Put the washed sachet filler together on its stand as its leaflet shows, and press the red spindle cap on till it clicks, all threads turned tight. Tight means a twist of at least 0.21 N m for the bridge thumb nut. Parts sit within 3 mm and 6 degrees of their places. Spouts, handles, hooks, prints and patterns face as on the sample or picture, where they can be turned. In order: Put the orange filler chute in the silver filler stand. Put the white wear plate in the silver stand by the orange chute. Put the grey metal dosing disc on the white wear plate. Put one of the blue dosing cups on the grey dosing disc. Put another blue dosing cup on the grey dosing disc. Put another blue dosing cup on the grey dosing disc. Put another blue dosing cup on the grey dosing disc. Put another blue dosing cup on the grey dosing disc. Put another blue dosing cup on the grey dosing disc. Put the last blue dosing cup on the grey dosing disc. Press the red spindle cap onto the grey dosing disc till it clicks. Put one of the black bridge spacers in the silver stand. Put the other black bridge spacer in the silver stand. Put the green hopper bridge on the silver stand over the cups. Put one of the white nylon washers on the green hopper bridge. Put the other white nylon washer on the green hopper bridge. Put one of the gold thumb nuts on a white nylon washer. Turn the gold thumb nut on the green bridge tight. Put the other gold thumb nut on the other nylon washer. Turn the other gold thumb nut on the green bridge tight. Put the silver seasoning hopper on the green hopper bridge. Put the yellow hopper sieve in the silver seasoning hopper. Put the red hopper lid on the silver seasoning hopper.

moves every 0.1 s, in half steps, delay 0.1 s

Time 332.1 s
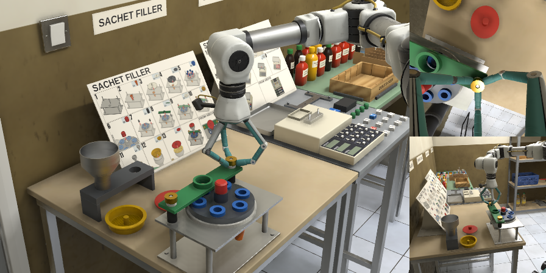C527 R510661527500600500578500562020t500484666i513510666m486509666e590579562

hold
R500494498500518500500
hold
hold
hold
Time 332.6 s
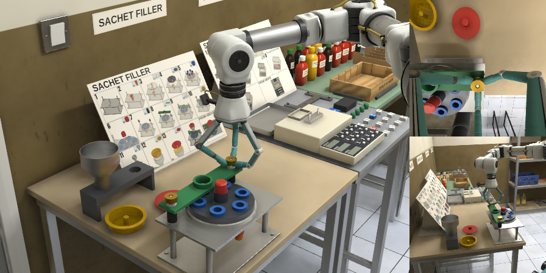C527 R510661527500600500594500534020t500484666i513509666m486509666e590578562

R500496498500534500500
R500496498500568500500
R500494498500596500500
R500494500500598498500
R500494500500572498500
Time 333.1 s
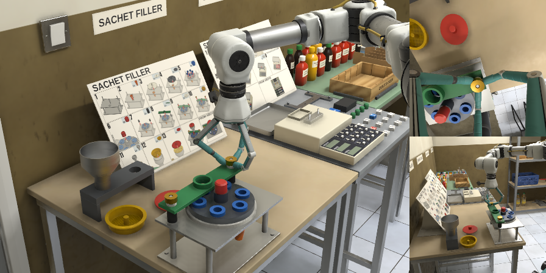C527 R510661527500600500600500497020t500484666i513509666m486509666e590578562

Rt500516491i483486488m517487489
hold
hold
hold
R500494500500536500500
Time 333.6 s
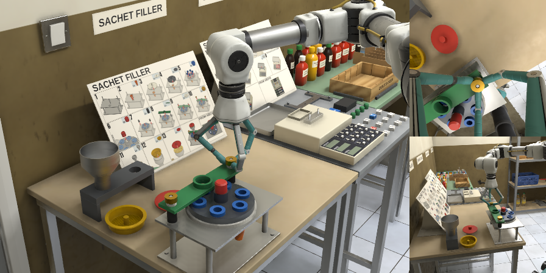C527 R510661527501600500596499473020t500483666i514508666m487509666e590578562

R500494500500570500500
R500494500500598500500
R500496500500598500500i482488488m516486489
R502496500500572500500
R502494500500540500500
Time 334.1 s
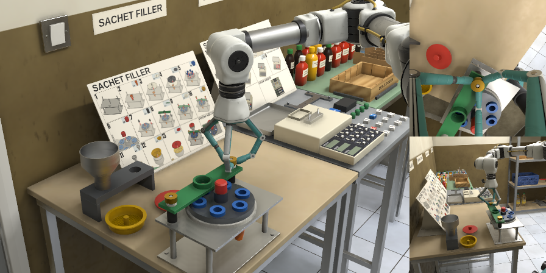C527 R510661527500600500570500429020t500483666i515507666m488510666e590579562

Ri480489488m514484489
hold
hold
hold
R504496501500526500500i479490487
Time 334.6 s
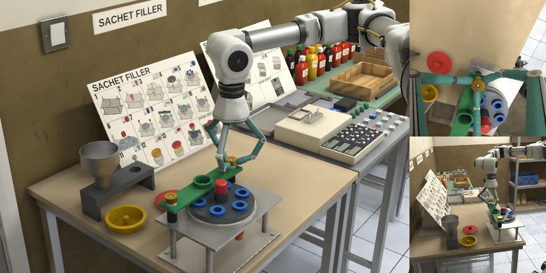C527 R510661527500600500562500421020t500484666i516507667m486506666e590579562

R504496501500552500500
R504496501500574500500
R504496501500576500500
R504496501500556500500
hold
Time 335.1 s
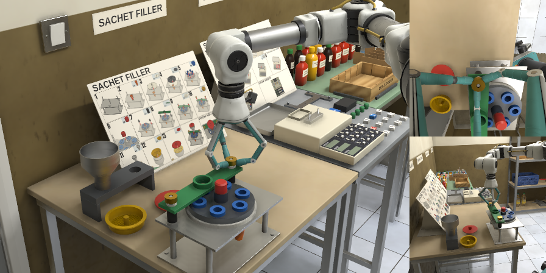C527 R509661527500600500527500404020t500484666i517506667m487506666e590579562

Ri476493487m514488490
hold
hold
R506496499500524500500i475494486
R506496499500544500500
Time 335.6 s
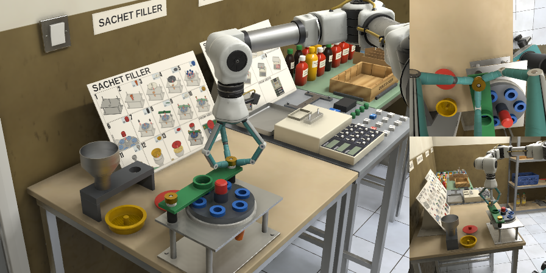C527 R509661527500600500520500402020t500484666i518505667m488507666e590579562

R506496499500542500500
Ri474495486
hold
hold
Ri474496486m513485490
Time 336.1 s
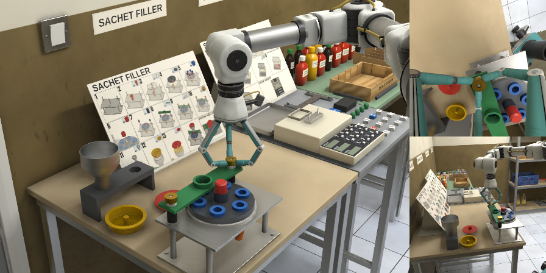C527 R509661527500600499500499400020t500484666i518506667m488509666e590579562

Ri473496485m514484490
hold
R501496496502502500500
R499496496t500514492i476497486m516484488
hold
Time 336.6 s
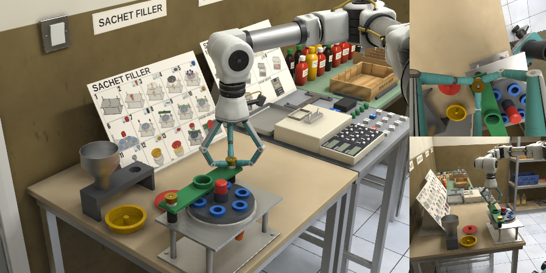C527 R510661527500600500500500400019t500485666i515506666m485509666e590579562

R499496496500502500500
hold
Ri475498486m516483488
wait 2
R499496496500528500500e502490502
R499496496500556500500t500514493i474499486
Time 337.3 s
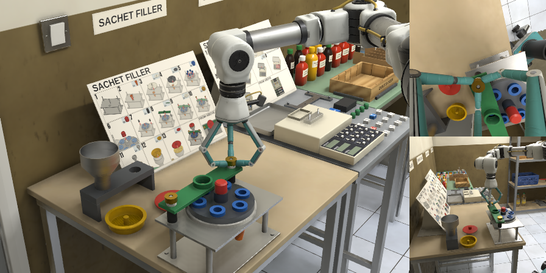C527 R510661527500600500499500400019t500485666i515506666m486509666e590579562

R499494496500578500500
R499496496500580500500
R499496496500558498500t500513493i473503485m514479488
R499496496500532498500
Ri473505486m512476488
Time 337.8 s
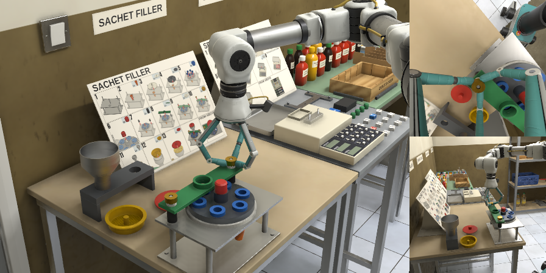C527 R510661527500600500455499411019t500485666i515502666m488513666e591578562

hold
Rm511475487
hold
R497496495500504500500t500507497i486500494m508489495
Rt500501500i499500500m501500500
Rt500499500i500501500m500500501
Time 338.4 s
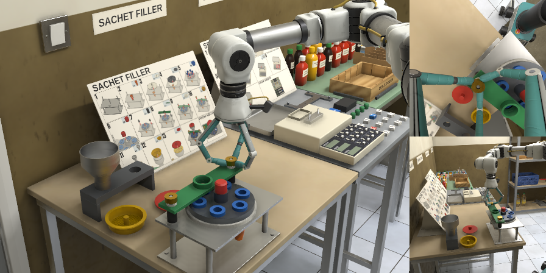C527 R510661527500600500453499412019t500485666i516502666m488513666e590578562

R499496496t500499499i500502499m498500500
Rt500498499i500503499m497500500
Rt500498499i500503499m497500499
Rt500494500i504508500m494501500
Rt500493502i504509501m494499501
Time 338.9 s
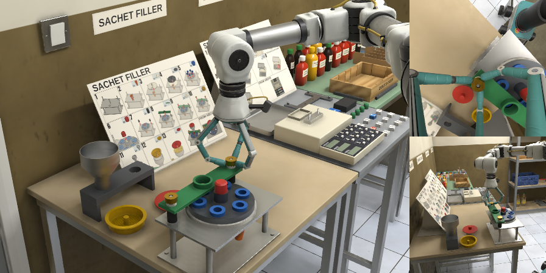C527 R510661527500600499452499412026t500481666i520503666m486514666e590578562

Rt500496502i502508501
Ri499503501m498498501
Rt500501500
hold
R502486498
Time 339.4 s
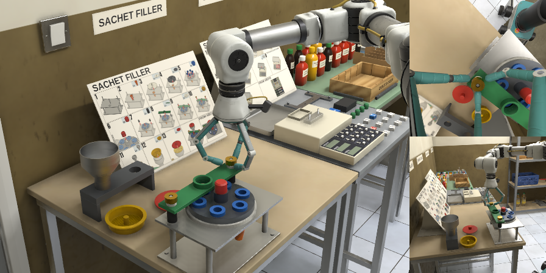C527 R509661527500600499452499412036t500476667i521512668m479512668e590578562

R502468498
R502442498
R501418496
R501410496
R501420496
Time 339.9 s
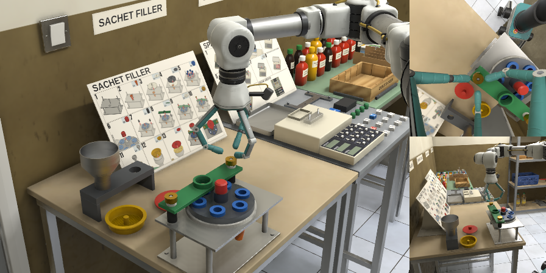C527 R509651527500600500452499412035t500476667i521512668m479512668e591577562

R503442496
hold
hold
hold
hold
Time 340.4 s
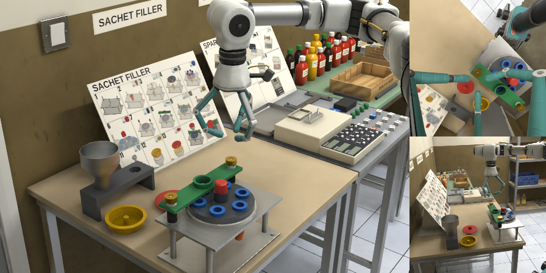C527 R509643527500600499452499412035t500476667i521512668m479512668e591575562

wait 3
R502498498
hold
hold
Rt500497504i502501504m497501504
Rt500481518i515509518m485508518
Rt500456530i537522530m463521530
Rt500442524i545526525m455526525
Rt500455511i537521512m463522512
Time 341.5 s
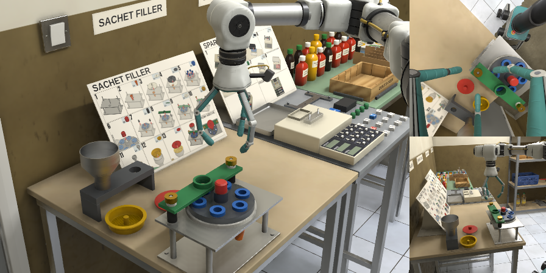C527 R510643527500600499452499412105t500440695i551529695m450529695e591575562

Ri522513502m478513502
Rt500492500i512507499m488507499
hold
hold
R492478499502498500500t500505500i495497500m505497500
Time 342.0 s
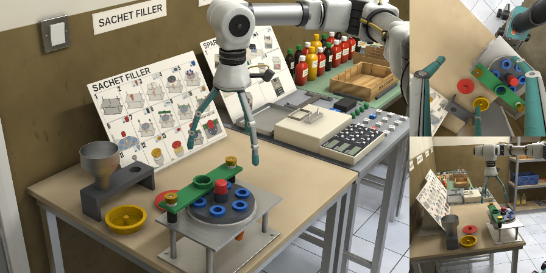C527 R510643527500600499452499412175t500404700i583548700m417548700e591575562

R478462500502494500500t500511500i490494500m510494500
R445460503500488500500t500511500i490494500m510494500
R412474508500480500500t500510499i491495499m509495499
R383488511500474500500t500510500i490495500m509495500
R370496513500472500500t500511500i490494500m510494500
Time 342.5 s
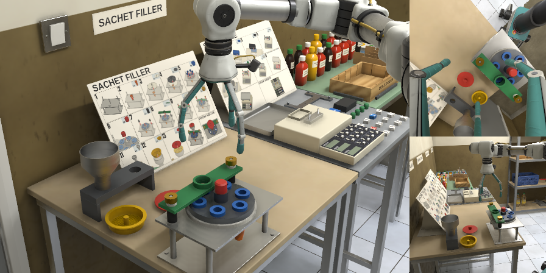C527 R499637529500600500459500409147t500420700i569540699m431540700e583576562

R366498514502470500500t500512500i489494500m510494500e387500473
R366498514502470500500t500511500i490494500m510494500e384500464
R364496514502470502500t500510500i496497500m504498500e387500459
R364498512502470502500t500504500i496498500m504498500e385502450
R364500514502470502500i496498500m504498500e384498442
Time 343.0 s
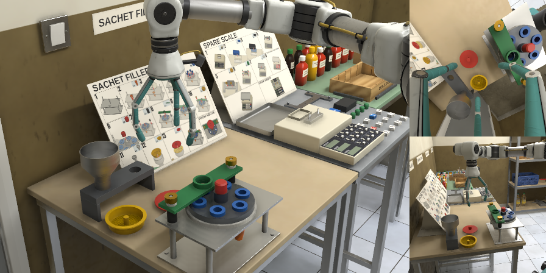C527 R470637532501600499480499402114t500438700i555532700m444532700e557576555

R364498514502470502500t500511500i483490500m517490500e384492432
R364498514502470502500t500503500i497498500m503498500
R366500512502470502500t500499500i504502500m496502500
R382510513504472503500
R403520510503478505500
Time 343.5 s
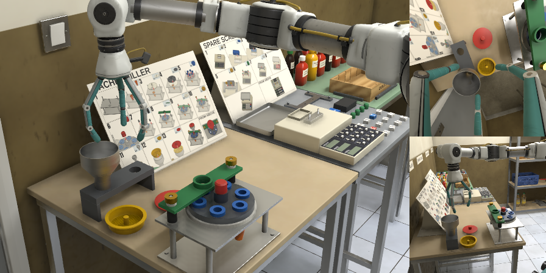C527 R441638536501600499502499400105t500441700i550529700m449529700e531575539

R438538506503486505500
R471548503
R492540501502498502500
R500522500
hold
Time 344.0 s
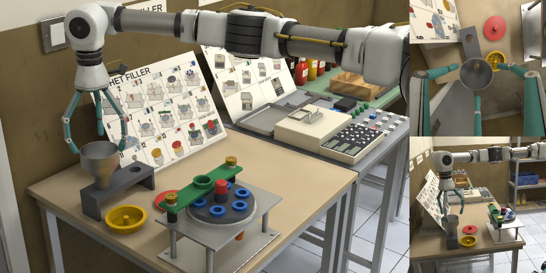C527 R430646537500600500511500401108t500440700i552530700m447530700e519576527

hold
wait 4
R505496497
hold
hold
hold
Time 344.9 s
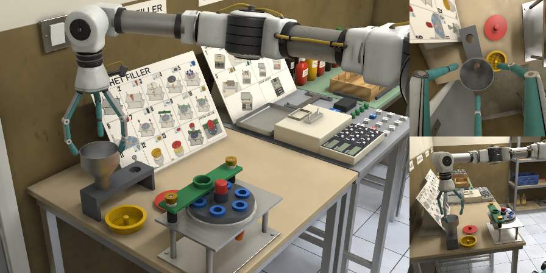C527 R430646538500600500510500401108t500440700i552530700m447530700e519576527

R503512496
R500526498t500502500i498499500m502499500
R500540500t500504500i496498500m504498500
R500542500
R502528498t500504500i496498500m504498500
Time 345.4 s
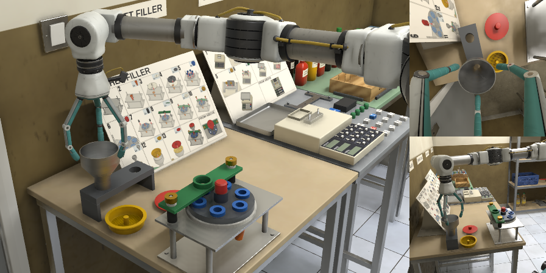C527 R429651538500600500510500401102t500443700i550529700m450529700e519578527

Rt500504500i496498500m504498500
Rt500504500i496497500m504498500
R505498497t500499500i496497500m504497500
Rt500499500i496497500m504497500
Rt500501500i499500500m501499500
Rt500508499i491495499m509495499
Rt500515499i483490498m517490498
Rt500518498i477487497m523487497
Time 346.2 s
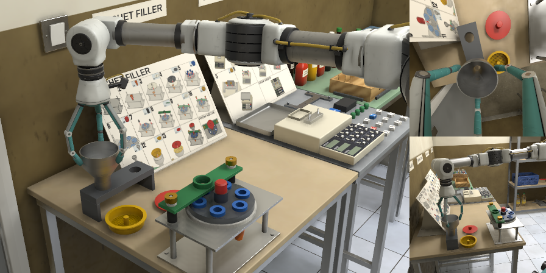C527 R429654538500600500510500401089t500448699i543525699m456525699e519580526

hold
R503486496
R503466496i478486497
R507444495500498500500
R516426490
R536422480500494500500
R564430466500488500500
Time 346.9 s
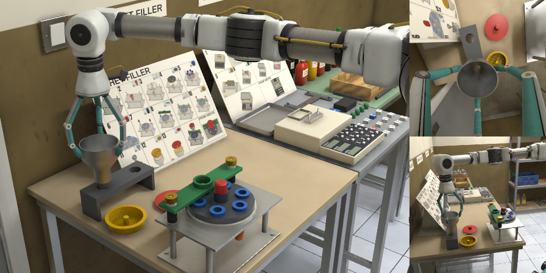C527 R430647538500600500511500401089t500448699i543525699m456525699e520577528

R590440456500482500500
R608448449500480500500
R612450446500478500500i478487497m523488497
R613452444500478498500
R613452442498478498500
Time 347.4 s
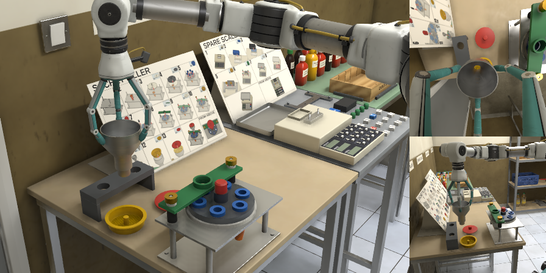C527 R447635530499600501522501403089t500448699i544525699m456525699e535574543

R613452442498478498500
R613452442498478498500
R613452442498478498500
R613452442498478498500
R611452443498478498500
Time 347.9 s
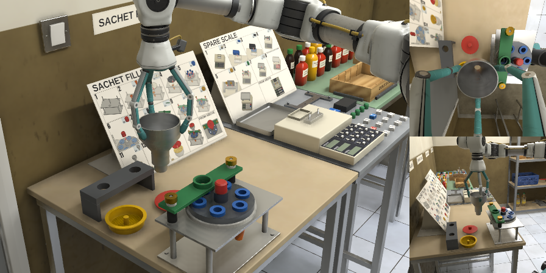C527 R471626518499600501538501407089t500448699i544525699m457525700e550573552

R604460448498480498500
R587476454498482498500
R564500466500488498500i477487497
R538524478500492500500
R518532489e525504510
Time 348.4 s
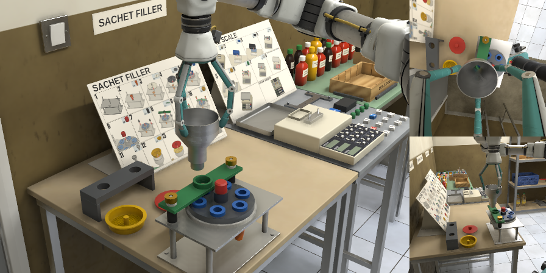C527 R491620508499600501550501414089t500448699i544525699m457525700e560572556

R507524495e515502505
R503508496498500498500
hold
hold
hold
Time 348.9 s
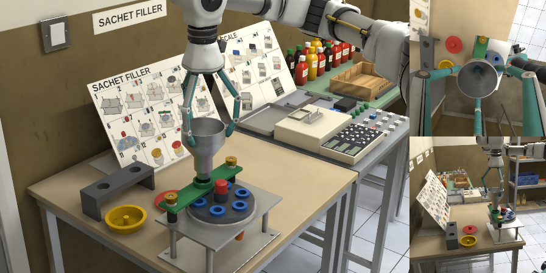C527 R493625507500600500552500414089t500448699i544526700m457525700e562573557

hold
Rm523489497
R500496498i476488497
hold
hold
R501496496
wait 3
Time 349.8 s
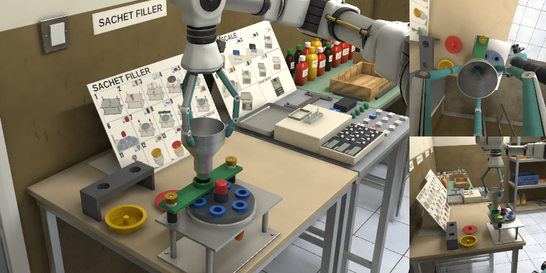C527 R493625507500600500552500414089t500449699i544526700m457526700e562573557

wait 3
R501502496
R498506498
R498512498
R500516498
R503518496
R503520496
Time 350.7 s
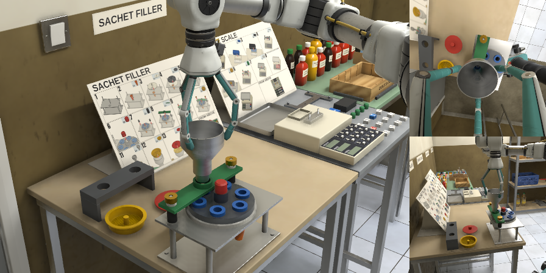C527 R492627507500600500552500414089t500449699i544526700m457526700e562573557

R503520496500500500500
R501518496
R501512496
hold
hold
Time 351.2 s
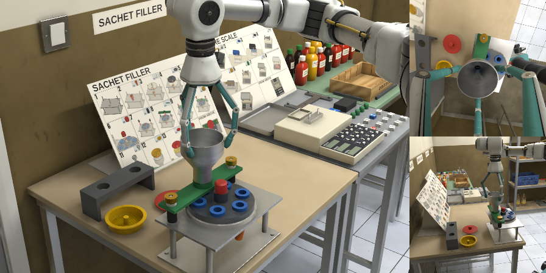C527 R492632507500600500552500414089t500449699i544526700m457526700e562575557

hold
R502498498t500507500i488494499m512494499
Rt500499500i500500501m500500501
R502496498i501500500m499500500
Rt500499500i501501500m499501500
Rt500499500i501501500m499501500
Rt500498500i502501500m498501500
Rt500493500i506503500m494503500
Rt500494500i505502499
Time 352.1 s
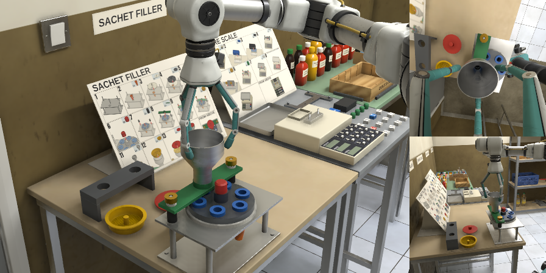C527 R492632507500600500552500414095t500446699i546528700m454528700e563575557

Rt500497500
Ri501500500m499500500
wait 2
R503486496
R503464496
R500440498500498500500
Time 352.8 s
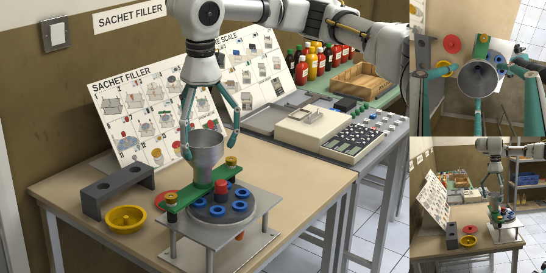C527 R493631507500600500552500414106t500440699i552530700m449530700e563575557

R496422499500496500500
R481428503500488500500t500506501i496497500m504497500
R458450507500476500500t500512501i491494500m509494500
R437480514500462500500t500512500i490494500m510494500
R424502520500456500500t500511500i490494500m510494500
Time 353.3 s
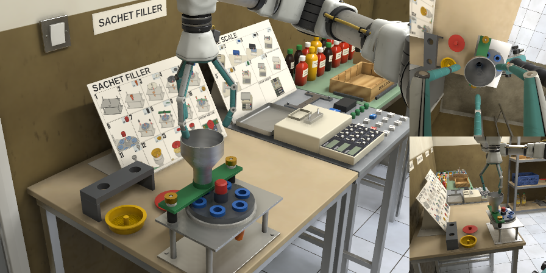C527 R490619508500600499557499418095t500447700i547527700m453527700e559571556

R419520521502452502500t500512500i490494500m510494500
R419534521502452502500t500512500i489494500m511494500
R419552521502452502500t500513500i489494500m511494500
R421572521502452502500t500513500i489494500m511494500
R424594520500454502500t500513500i489494500m511494500e465528480
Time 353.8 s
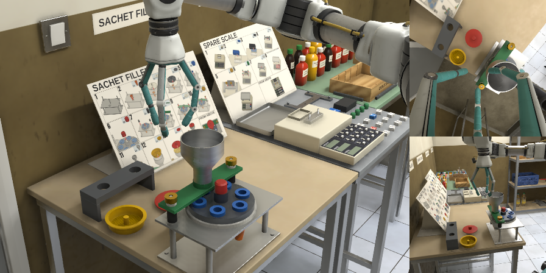C527 R473623513501600500581499442055t500467700i530517700m470517700e548573551

R430608519500456502500t500506500i490494500m505497500e469532481
R434618517500460502500t500504500i495497500m505497500
R439624516502462502500t500504499i497499499m504498499
R441626514501464504500t500509498i492496497m510494497
R441624514501464504500t500500499i499499500m501499500
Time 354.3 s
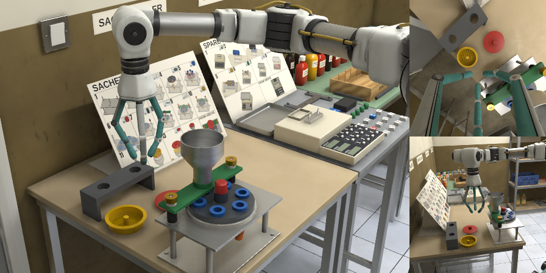C527 R457646517501600499595499470028t500481700i518510700m482511700e540580546

R449626514499468504500t500497501
R458630509500474502500m497502501
R473622506502482502500
R486602502
R496570499
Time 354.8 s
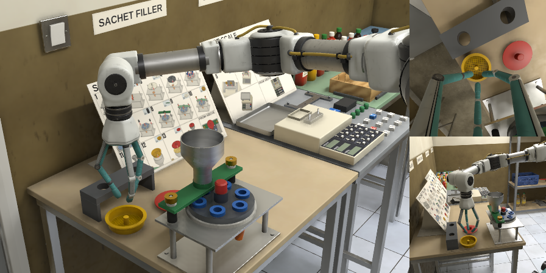C527 R446674520501600499600499492025t500481700i516509699m483510699e533591539

R502538498
hold
R502500498
hold
hold
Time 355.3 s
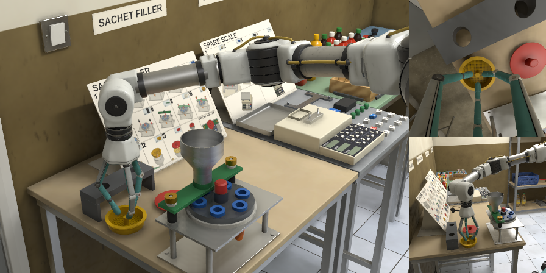C527 R445684521500600500600500493025t500481700i516509699m483510699e532595537

R501508496
R500520498t500504500i498499500m502499500
R500532498t500506500i496498500m504498500
R502532500t500506500i496498500m504498500
R502522498t500506500i496498500m504498500
Rt500506500i496498500m504498500
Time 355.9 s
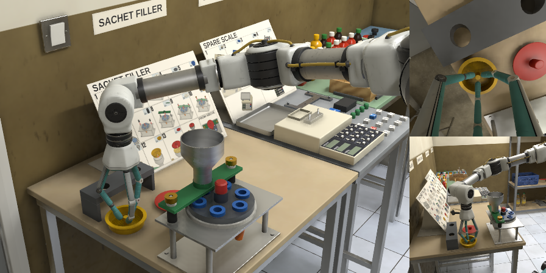C527 R445688521500600500600500493017t500486700i513507699m487508699e532597536

Rt500506500i496498500m504498500
Rt500500499i500499500m500499500
R502498498t500505498i494496498m505496498
Rt500508497i490494496m509494496
hold
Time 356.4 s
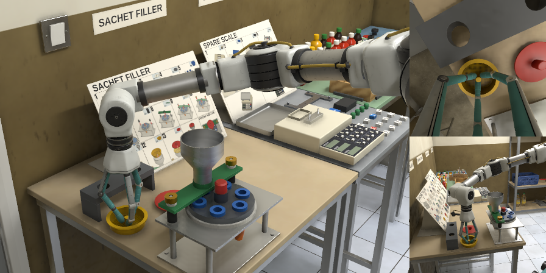C527 R445690521500600500600500493010t500491700i511506700m489506699e532598536

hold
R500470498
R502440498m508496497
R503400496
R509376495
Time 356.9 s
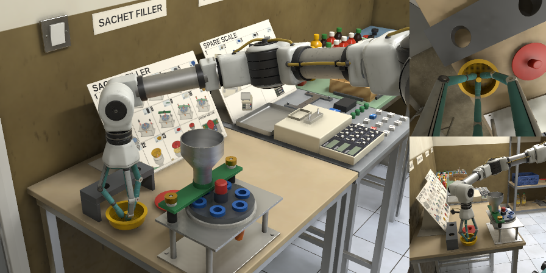C527 R445684521499600500600501493009t500491699i511507700m490506699e532596536

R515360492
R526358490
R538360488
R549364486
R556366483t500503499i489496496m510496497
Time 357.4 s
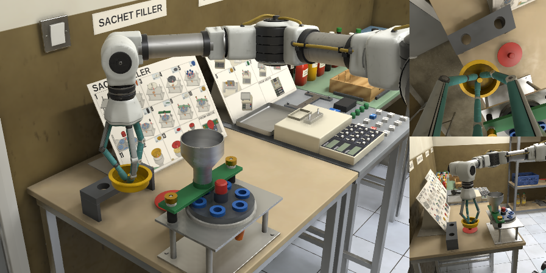C527 R450656520499600500600501493007t500494699i511505700m489506699e536585542

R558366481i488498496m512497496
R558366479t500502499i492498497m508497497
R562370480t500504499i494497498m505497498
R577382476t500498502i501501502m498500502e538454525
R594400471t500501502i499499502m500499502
